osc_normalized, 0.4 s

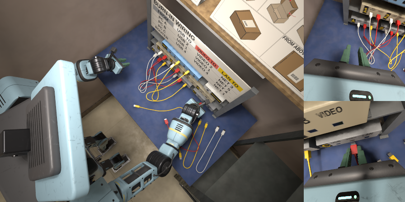R 708 -222 54, 61 -2 -80, -1 -100 1, 19. L 514 243 185, 72 0 -70, 0 -100 -1, 24. Base. Camera 285 -251 1166, 19 21 -96, 76 -65 0

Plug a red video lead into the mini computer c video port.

[0.053, 0.000, -0.004, 0.000, 0.000, 0.000, 1.00, 0.000, 0.000, 0.000, 0.000, 0.000, 0.000, 0.57, 0.000, 0.000, 0.000]
